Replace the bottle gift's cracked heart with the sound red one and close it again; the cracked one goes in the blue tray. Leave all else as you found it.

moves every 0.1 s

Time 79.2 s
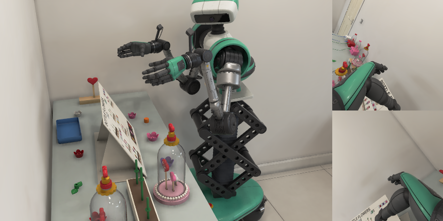C526 R455635685473509404404487526096t515488623i521606624m504606625r487607622l472604602e531705753 L482619580404525513514503599096t515512623i521394624m504394625r487393622l472396602e558690604

hold
B500502504
B502507514
B503515529
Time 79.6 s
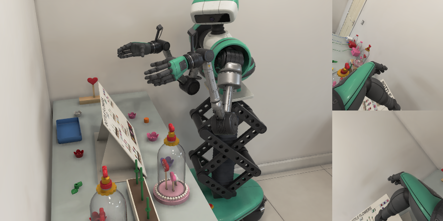C526 R455634682475509404404487524096t515488623i521606624m504606625r487607622l472604602e530705751 L485618577404525511512504599096t515512623i521394624m504394625r487393622l472396602e560690602

B504523544
L500502495 B505530556
B506535566
B506539573
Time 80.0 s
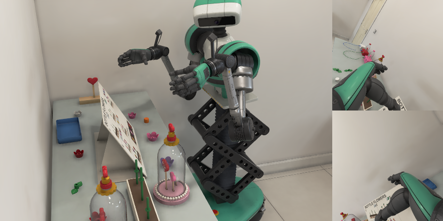C526 R461635649491509401401487507096t515488623i521606624m504606625r487607622l472604602e525705733 L508619551403525495496503600096t515512623i521394624m504394625r487393622l472396602e576690590

B506541577
B506541578
B506539577
R501499501 B506537572
